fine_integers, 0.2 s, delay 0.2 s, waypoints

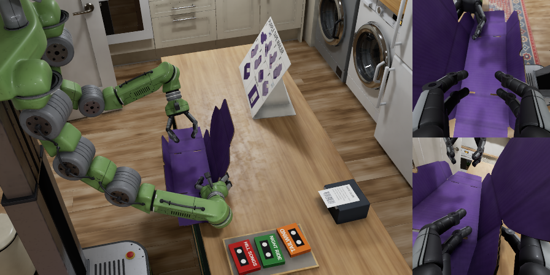R 541 -84 905, 10 92 -37, 97 0 26, 59, tips 18 -34 146, 18 40 147, -18 35 147, -18 -26 145. L 473 106 969, 11 -60 -79, -99 -2 -12, 47, tips 19 32 147, 18 -31 146, -18 -31 146, -18 38 146. Base. Camera 366 -1218 2112, 11 75 -66, 98 -19 -5
54085,-8389,90490,-14033,-16709,-12302,5852,1842,-3430,14644,1842,4022,14733,-1842,3535,14704,-1842,-2607,14480,47315,10593,96931,18706,-19132,7538,4725,1855,3176,14661,1842,-3149,14629,-1842,-3074,14648,-1842,3816,14622,0,0,0

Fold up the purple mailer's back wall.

53406,-8136,89461,-14201,-16685,-12161,5276,1842,-3453,14646,1842,3381,14652,-1842,3493,14700,-1842,-6947,14417,48523,20693,93135,17161,-17011,7929,6016,1855,3789,14659,1842,-3832,14631,-1842,-3832,14659,-1842,3728,14668,-44,22,-1
